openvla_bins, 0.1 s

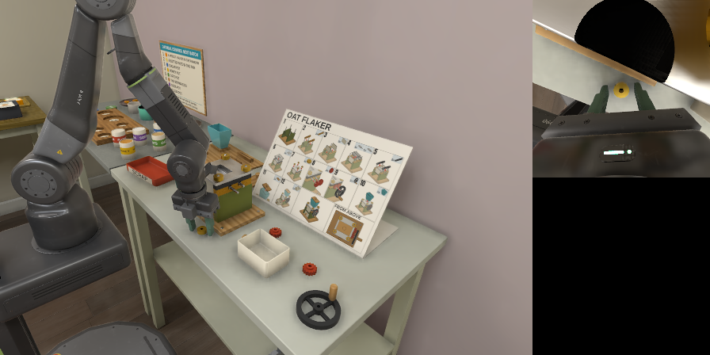R -177 139 914, 3 79 61, 94 18 -29, 46. Base. Camera 1431, 2 -88 -47

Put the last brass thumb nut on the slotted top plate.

128 128 128 128 128 128 14 128 128 128
